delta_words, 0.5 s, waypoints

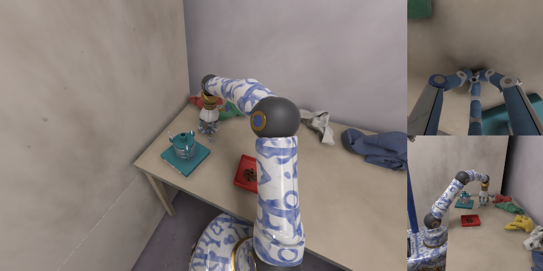R 27 537 535, 0 100 1, -17 1 -99, 11, tips 0 -14 147, 9 6 146, -13 9 146. Base. Camera 553, 0 73 68, 100 0 0

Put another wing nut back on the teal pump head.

R left 7 up 48 near 11 cw 4 close 11t500508496i494495496m508493496
